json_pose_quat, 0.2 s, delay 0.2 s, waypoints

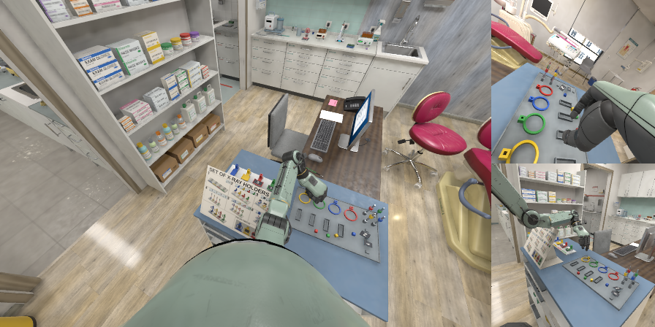R 556 -337 147, -5 -18 -98, -64 -75 17, 16, tips 19 31 149, 20 81 150, 8 52 90, -13 48 80. Base. Camera 107 2 943, 64 2 -77, 3 -100 0
{"arm": {"position": [0.556, -0.337, 0.147], "rotation": [0.093, 0.936, -0.340, 0.006], "gripper": 0.016, "thumb": [0.019, 0.031, 0.149], "index": [0.020, 0.081, 0.150], "middle": [0.008, 0.052, 0.090], "ring": [-0.013, 0.048, 0.080]}, "base": [0.000, 0.000, 0.000]}

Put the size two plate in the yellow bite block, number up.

{"arm": {"position": [0.508, -0.419, 0.157], "rotation": [0.117, 0.929, -0.351, 0.002], "index": [0.020, 0.080, 0.150], "ring": [-0.013, 0.048, 0.079]}, "base": [0.000, 0.000, 0.001]}
